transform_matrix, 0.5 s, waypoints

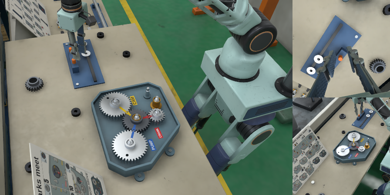R 513 -290 122, -1 1 -100, 64 77 0, 31. Base. Camera 605 551 828, -27 -60 -75, -94 34 7
matrix: -0.771 0.637 -0.013 0.513 0.637 0.771 0.006 -0.290 0.014 -0.003 -1.000 0.122; gripper: 0.031
base: 0.000 0.000 0.000

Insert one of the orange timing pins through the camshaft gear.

matrix: -0.722 0.692 -0.004 0.532 0.692 0.722 0.002 -0.393 0.005 -0.002 -1.000 0.103
